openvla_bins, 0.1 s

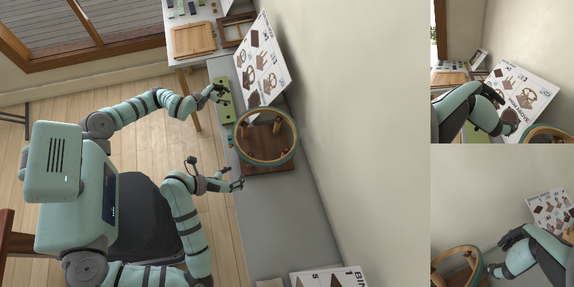R 64 97 839, 58 -40 71, 78 53 -34, 35, tips 13 16 105, 18 63 105, 4 63 105. L 46 -177 969, 90 20 39, -1 90 -43, 22, tips 13 -15 104, 13 -63 105, 5 -36 62. Base. Camera 1874, -10 -42 -90

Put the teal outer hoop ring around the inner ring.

done
